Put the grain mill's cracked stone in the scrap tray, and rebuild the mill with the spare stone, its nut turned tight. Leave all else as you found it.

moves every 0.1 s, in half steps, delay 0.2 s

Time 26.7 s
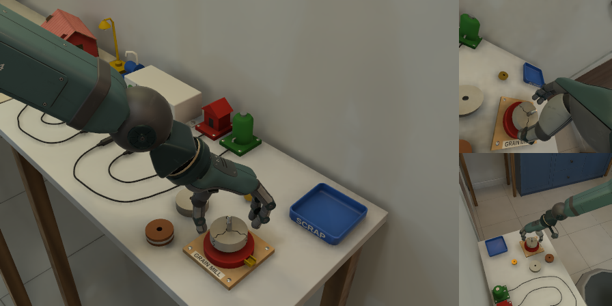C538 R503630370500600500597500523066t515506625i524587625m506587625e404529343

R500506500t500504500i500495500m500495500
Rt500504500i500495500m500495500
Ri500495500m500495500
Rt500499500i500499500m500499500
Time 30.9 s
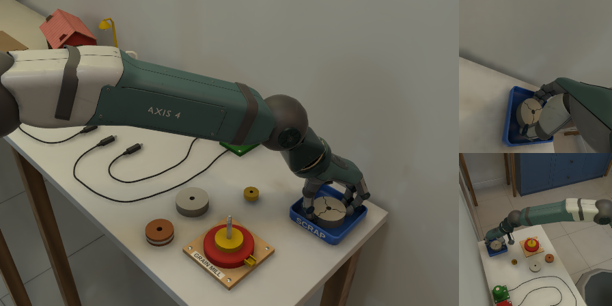C538 R545642390500600500596500528053t515512625i524580625m506580625e437566355

Ri500501500
R499496498m500501500
R499476498t500501500
R497452499t500497500i500504500m501505500
R487428501
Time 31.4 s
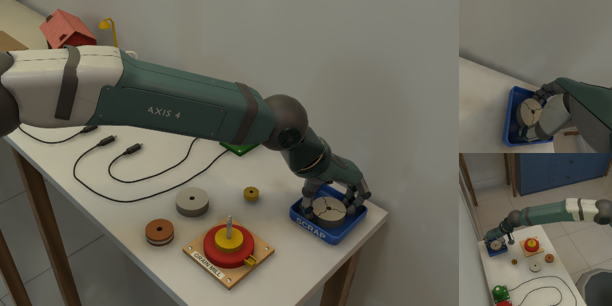C538 R545641390500600500596500528059t515509625i524584625m506582625e436566355

R471416503500498500500
R442426506500496500500m500501500
R418448510500494500500
R402472509501494502500
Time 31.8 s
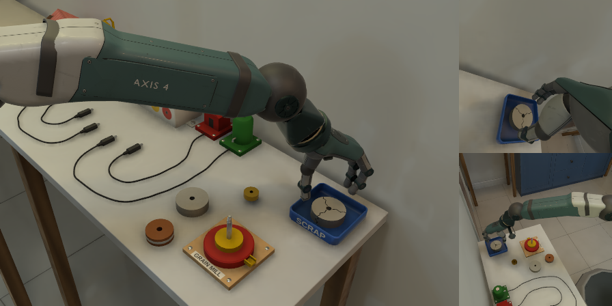C538 R542627390500600500596500528065t515507625i524587625m507587625e432558354

R396490510499494503500
R392498511499492503500
R392500511498492501500
R393504513500492500500
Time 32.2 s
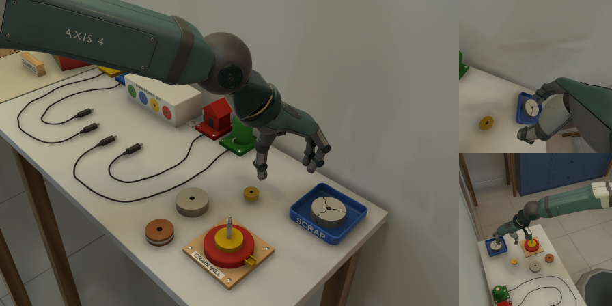C538 R520620392501600500594499533066t515507625i524587625m507587625e413536351

R395512512501490502500
R403528511499490503500
R416546510499492503500
R445554509
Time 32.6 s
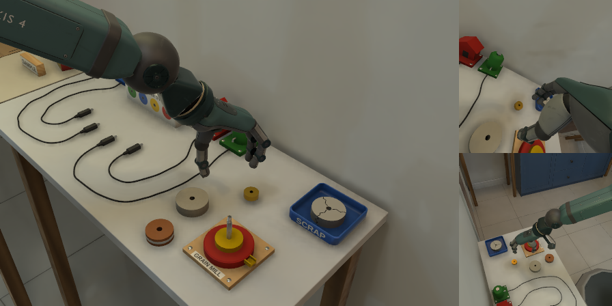C538 R497622394501600500592499540066t515507625i524587625m507587625e398527349

R472552505501498502500
R489534505
R497512503
hold
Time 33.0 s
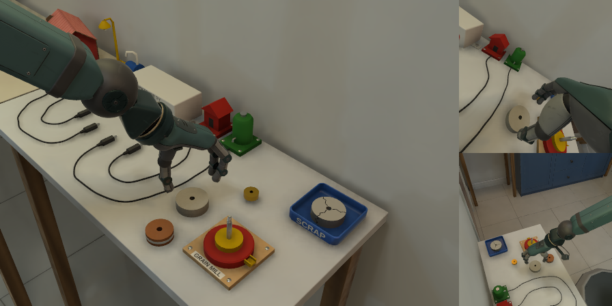C538 R487632395500600500591500542066t515507625i524587625m507587625e397527349

R500500500
R500504500
R500518500
R501532502500498500500
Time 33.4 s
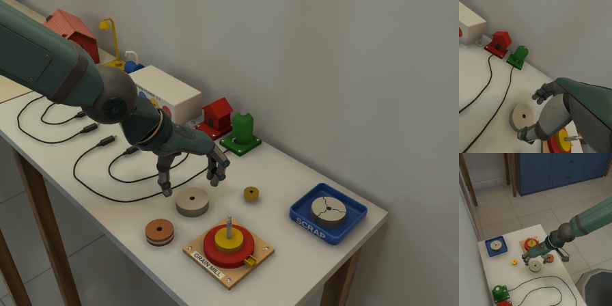C538 R486633396500600500590500543066t515507625i524587625m507587625e398528350

R501536502
R501534502
R500522500500500500500t500508500i499496500m500496500
R500512500t500504500i500495500m500495500
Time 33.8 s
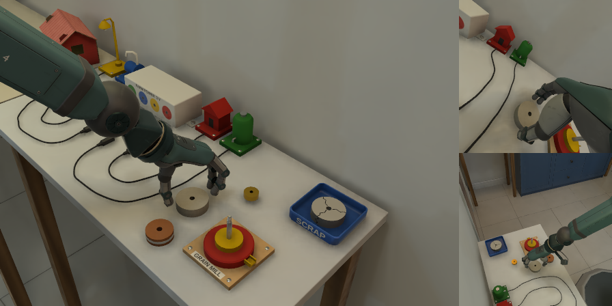C538 R486640396500600500590500543066t515507625i524587625m507587625e401529351

Rt500504500i500495500m500495500
R500504500t500503500i500495500m500495500
Ri500495500m500495500
Rt500499500i500495500m500501500
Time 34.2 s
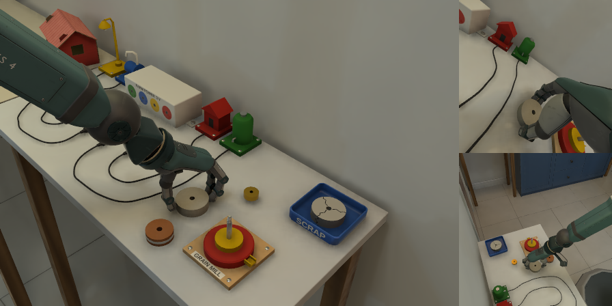C538 R486642396500600500590500543056t515511625i524582625m507582625e403531352

Rt501519497i499492499m500491498
Rt503539490i498483497m499482495
R500496500t505552480i498476494m499475491
R500480500t504546484i498478495m499478493
R500458500t503542486i498477495m500477493
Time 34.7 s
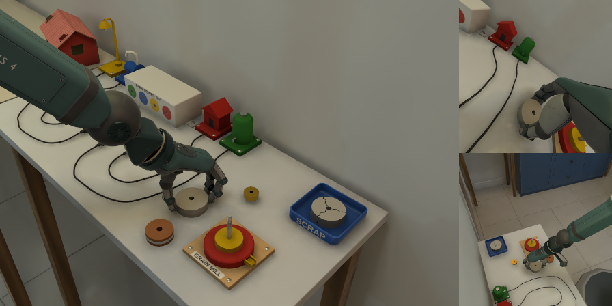C538 R486643396500600500590500543050t515514624i524579625m506580625e403531352

R500438496t502535490i498481496m500481495
R506424489500502500500t502527494i498485498m501485497
R519422473500506500500t501520497i498489499m500489498
R531434453500512500500t501514498i499492499m500491499
